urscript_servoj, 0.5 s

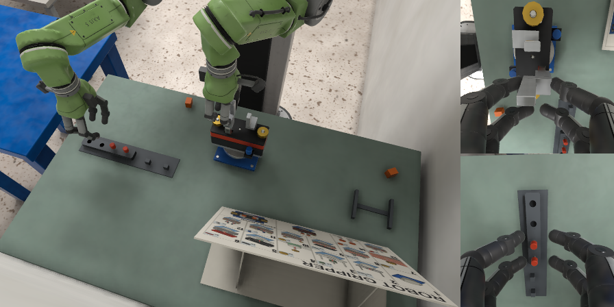R joints 11 -10 56 55 135 128 -57, 500 -277 910, 0 0 -100, -100 -1 0, 28, tips 19 -22 147, 18 22 147, -18 22 146, -18 -22 147. L joints -25 -24 63 77 112 157 -43, 405 49 975, 0 0 -100, 100 1 0, 29, tips 18 22 147, 18 -23 147, -18 -11 144, -18 11 144. Torso joints 800. Base. Camera 834 206 1603, -46 -15 -88, -30 95 -1
servoj([0.1889, -0.1665, 0.9856, 0.9686, 2.3485, 2.2336, -0.9960]) # right
rq_move(198) # right
set_thumb([0.019, -0.022, 0.147]) # right
set_index([0.018, 0.022, 0.147]) # right
set_middle([-0.018, 0.022, 0.146]) # right
set_ring([-0.018, -0.022, 0.147]) # right
servoj([-0.4320, -0.4217, 1.1023, 1.3470, 1.9591, 2.7343, -0.7436]) # left
rq_move(195) # left
set_thumb([0.018, 0.022, 0.147]) # left
set_index([0.018, -0.023, 0.147]) # left
set_middle([-0.018, -0.011, 0.144]) # left
set_ring([-0.018, 0.011, 0.144]) # left
set_torso([0.800])
set_base([0.000, 0.000, 0.0000])

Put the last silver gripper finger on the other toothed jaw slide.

rq_move(197) # right
set_index([0.018, 0.022, 0.146]) # right
set_ring([-0.018, -0.022, 0.146]) # right
servoj([-0.4259, -0.3888, 1.0004, 1.4097, 2.0267, 2.6734, -0.6819]) # left
rq_move(227) # left
set_thumb([0.018, 0.009, 0.143]) # left
set_index([0.018, -0.005, 0.141]) # left
set_middle([-0.018, -0.007, 0.142]) # left
set_ring([-0.018, 0.007, 0.142]) # left
set_base([0.000, 0.000, -0.0001])
